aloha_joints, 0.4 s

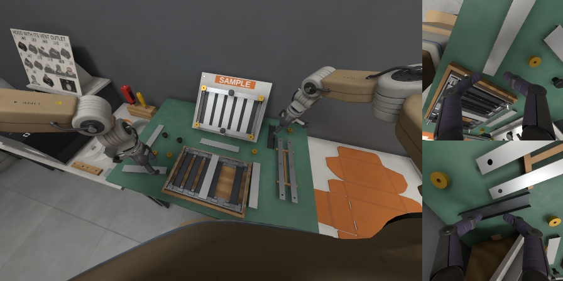R joints 88 37 -119 56 -54 18 -17, 498 -397 42, 11 11 -99, -69 73 0, 39, tips 0 -28 146, 0 28 147. L joints 98 26 -125 103 -48 0 -1, 381 182 61, 4 -16 -99, 97 25 0, 39, tips 0 28 146, 0 -27 146. Torso joints 598. Base. Camera 90 -11 598, 58 -8 -81, -14 -99 0
[1.704, 0.449, -2.179, 1.796, -0.844, -0.008, -0.009, 0.31, 0.000, 0.028, 0.146, 0.000, -0.027, 0.146, 1.527, 0.638, -2.078, 0.976, -0.936, 0.307, -0.301, 0.31, 0.000, -0.028, 0.146, 0.000, 0.028, 0.147, 0.598, 0.000, 0.000, 0.000]

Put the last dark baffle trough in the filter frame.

[1.691, 0.469, -2.205, 1.645, -0.963, 0.067, -0.552, 0.31, 0.000, 0.028, 0.146, 0.000, -0.027, 0.146, 1.459, 0.564, -1.857, 0.874, -1.177, 0.124, 0.341, 0.31, 0.000, -0.028, 0.146, 0.000, 0.027, 0.147, 0.600, 0.000, 0.000, 0.000]
